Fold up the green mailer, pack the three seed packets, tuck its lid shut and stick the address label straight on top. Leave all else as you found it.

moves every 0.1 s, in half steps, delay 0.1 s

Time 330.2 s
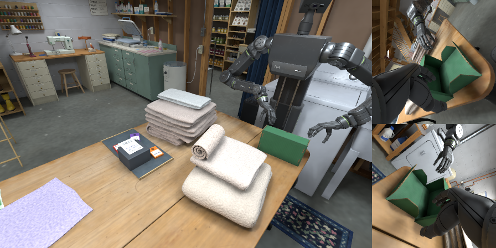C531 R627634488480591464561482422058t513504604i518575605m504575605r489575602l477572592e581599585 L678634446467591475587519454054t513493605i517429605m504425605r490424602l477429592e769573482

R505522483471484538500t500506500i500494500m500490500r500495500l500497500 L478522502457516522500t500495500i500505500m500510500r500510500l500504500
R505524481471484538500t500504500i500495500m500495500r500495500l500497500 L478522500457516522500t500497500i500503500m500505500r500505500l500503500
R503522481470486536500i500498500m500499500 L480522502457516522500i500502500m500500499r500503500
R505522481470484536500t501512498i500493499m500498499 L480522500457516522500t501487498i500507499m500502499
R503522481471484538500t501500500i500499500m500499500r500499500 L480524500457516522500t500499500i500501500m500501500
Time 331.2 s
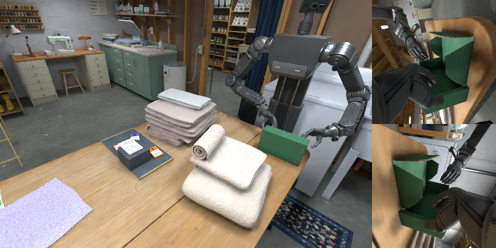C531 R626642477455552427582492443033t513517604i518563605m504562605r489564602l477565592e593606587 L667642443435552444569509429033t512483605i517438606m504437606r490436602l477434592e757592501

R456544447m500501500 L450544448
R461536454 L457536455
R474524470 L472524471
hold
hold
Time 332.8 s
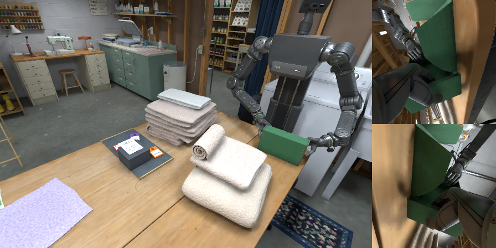C531 R619649467454546424584494446022t513522604i518557605m504556605r489556602l477557592e595608580 L659649434433546442567506426018t512476605i517445605m504446606r490444602l477442592e745602494

Rt500504500i500496500m500495500r500495500l500495500 Lt500495500i500505500m500506500r500505500l500505500
Rt500504500m500495500r500495500l500495500 Lt500495500i500505500m500506500r500505500l500505500
Rt500504500i500496500m500495500r500495500l500495500 Lt500494500i500505500m500506499r500505500l500505500
Rt500505500i500496500m500495500r500495500l500495500 Lt500499499i500505500m500501499r500505500l500505500
Rt500505500i500496500m500495500r500495500l500495500 Lt500500499i500505500r500505500l500505500
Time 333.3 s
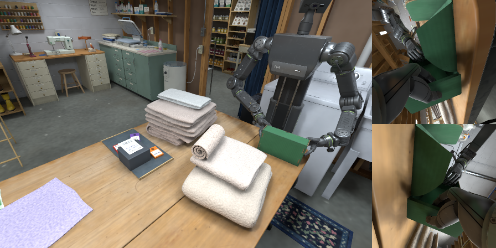C531 R619649468454546424584494446011t513527605i518552605m504549605r489549602l477550592e595608580 L659649434433546442567506426008t512472606i517451606m504452607r490451603l476450592e745602494

Rt499500500i500496501m500500499r500500499l501500500 Lt501492498i500502499m500504498r500501499l501507500
Rt500500499i500496500m500501499r500501499 Lt501484496i500504498m500506498r500502499l501501500
Ri500495500 Lt502478493i500507497m500507498r500503499l501502499
Rt500502500i500494500l500499500 Lt502477491i499508496r500502499l501503499
Rt501509498i500496499m500498500 Lt502479492m500507497r500503499l501503499
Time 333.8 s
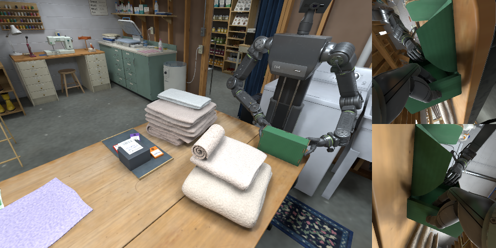C531 R619649467454546424584494446008t513527604i518547606m504549605r489549602l477549592e595608579 L659649434433546442567506426005t512471605i518453605m504453606r489453603l476452592e745602494

Rt501516495i499493496m500496498r501499500 Lr500504498
R500502502t502520492i499491495m500495498l500498499 Lr500503499
Rt502519493i499490495 Li500508497
Rr500498499
hold
Rl501498500
hold
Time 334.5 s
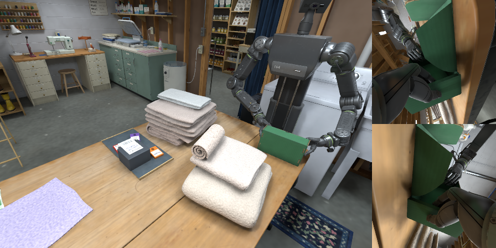C531 R619649468454546424584494445005t513530604i518547605m503547605r490548602l477549592e595608580 L659649434433546442567506426005t512471605i517453605m503453606r489453603l476452592e745602494

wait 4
R500498502 L500500500
R498484498503500495500 L498484498506500497500e519486482
R493464497509500492500 L493464497511500494500e532474465
R480440502515502485500 L482440501516500487500
R468424512521502482500 L467422510521500484500
R452416527522502478500 L449412522523502479500m501508496r501504498l501502499
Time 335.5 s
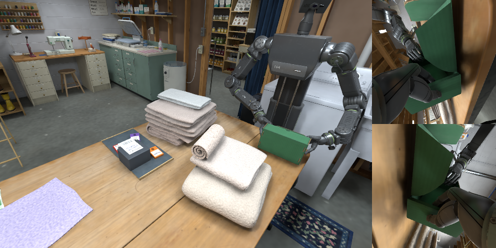C531 R618644467455550426583493445005t513530604i518547605m503547605r490548602l477549592e589605577 L658645433434551444568507427005t512471605i517453605m503453606r489453603l476452592e749599490

R441418542524502477500 L435412535525504479500
R434420551524504477500 L427416544525504479500
R431422554524504477500e402384520 L423418547527504479500
R428422552524506475500 L423420547527504479500i500507497r500502499
R426422552524504475500 L423422545527504479500e429524436
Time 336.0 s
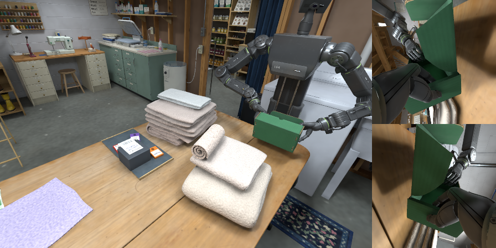C531 R607629474462567437581491442005t513530604i518547605m503547605r490548602l477549592e568587578 L646629440442568455567508426005t512471605i517453605m504454606r489453602l476452592e751592473

R426424551526506475500 L425426545525504479500
R426426551524504477500 L425428545525504479500
R428430548524504477500 L427430542525504481500
R431434545523504479500 L428434540523504481500e391512431
R440442540519506480500 L437444534521502484500e405496430
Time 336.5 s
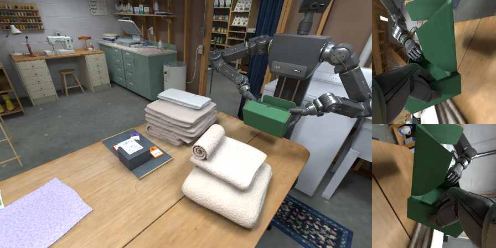C531 R593615485472582450578489438005t513530604i518547605m503547605r490548602l477549592e555563584 L631614449452582469566510426005t512471605i517453605m504454606r489453602l476452592e735597461

R451452534515504483500 L449456530518502486500e422484433
R470468522 L469472520e450482452
R484482511505502495500 L486486511
L497496505504500499500
Rt502517494i499490496m500495498l501497499
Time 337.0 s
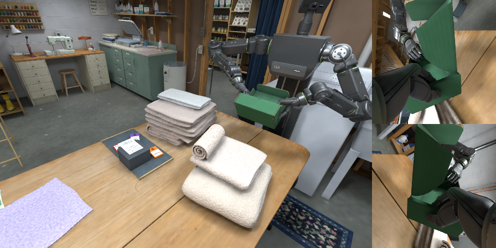C531 R584606491480589459575488435005t513530604i518547605m503548605r490548602l477549592e553549590 L621606454460589478566512426005t512470605i517453605m504453606r489453602l476452592e722596450

hold
hold
Le503484483
R502502502 Le513456459
Le519430437
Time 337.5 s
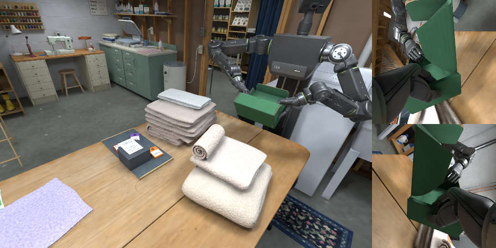C531 R584606491479589460575488435005t513530604i517547605m503547605r490548602l477549592e553549590 L621606454460589479566512426005t512470605i517453605m504453606r489453602l476452592e721596450

L502500500e519414429
Le515410430
Lt501480492i500507498m500509495r501503499l500502500e511412439
Le506432454
hold
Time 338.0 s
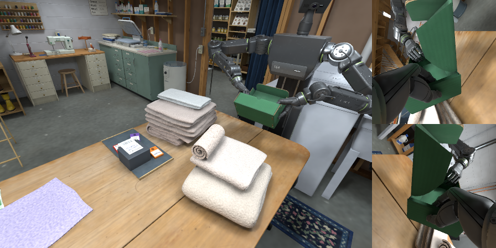C531 R584606491479589460575488435005t512529605i517547605m503547605r490548602l477548592e553549590 L621606454460589479566512426005t512471605i518453605m503454606r489453602l476452592e725581438

hold
Ll501503499
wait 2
R502500502
R502492502e500488502 L502492500e498488498
R502478502e500474502 L502478502e498472498
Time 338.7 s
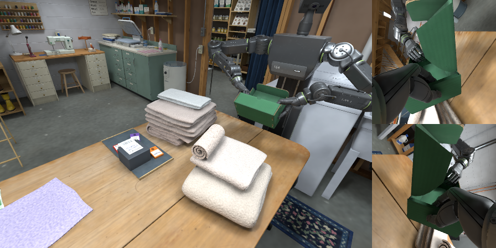C531 R584606491479589460575488435005t512530604i517547605m503547605r490548602l477548592e553549590 L621606454460589479566512426005t512471605i518453605m503454606r490453602l476452592e725576435

R500460502e500456502 L502460502e498456498
R500444502e500442502 L502444502e497444496
R500436502e500436502 L502436502e497440496
R502436502e500436502 L502436500e497438494
R502442502t501517494i500491497m501495498l500497499e500440502 L502442500e497442496
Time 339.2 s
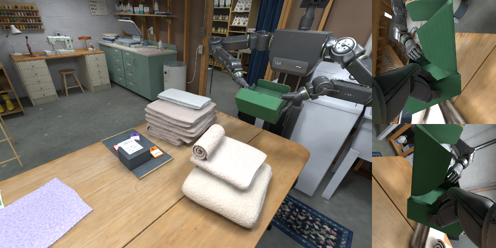C531 R584598491479589460575488435005t512530604i517547605m503547605r490548602l477548592e553542590 L621598454460589479566512426005t512470605i518453605m503454606r490453602l476452592e725569434

R502446502e500444502 L502446500e497444496
R502452502e500446502 L502452502e498446498
R500452502e500446502 L502452502e498446498
R500450502e500444502 L502450502e498446498
R502450502e500444502 L502450502e498446498
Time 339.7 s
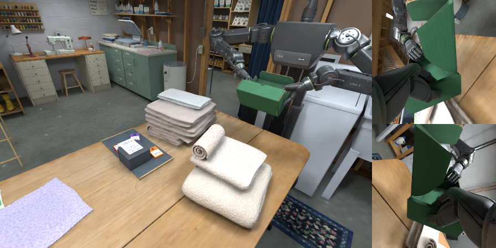C531 R584587491479589460575488435005t512530604i518547606m504547605r490548602l477548592e553531590 L621587454460589479566512426005t512471605i518453605m503454606r490453602l476452592e725558434

R502450502e500444502 L502450502e498446498
R502454502e500446500 L502454502e498446500
R502464502e500450500 L502464502e500450502
R502478502 L502478502
Ll502503499
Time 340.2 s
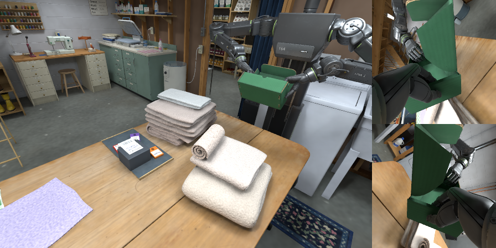C531 R584577491479589460575488435005t512530605i518547606m504547605r490548602l477548592e553521590 L621577454460589479566512426005t512471605i518453605m503454606r490453602l476452592e725548434

hold
hold
hold
B502497496
B508490485
B516479469
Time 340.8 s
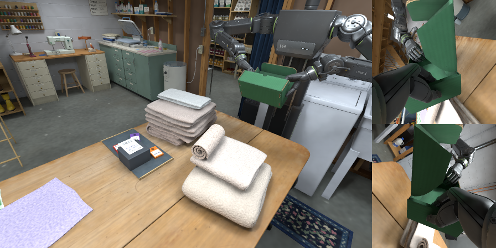C531 R584576491479589460575488435005t512530605i518547606m504547605r490548602l477548592e553519590 L621576454460589479566512426005t512471605i518453605m503454606r490453602l477452592e725546435

B524469453
L485502505 B530460441
B534454432
B536449426
R505500503498500498500 B537448424
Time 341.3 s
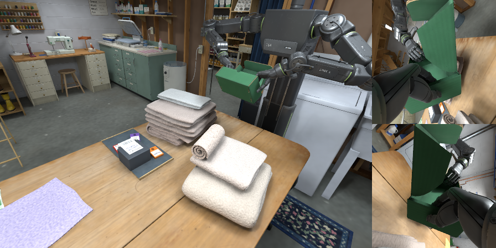C531 R555576511473589464563488423005t512530605i518547606m504547605r490548602l477548592e542519614 L585576468457589487552512416005t512471605i518453605m503454606r490453602l477452592e684547432

R509498504t502517494l502497499 B536450427
B533455434
B528461442
B522469453
Rl500498499 B514480467
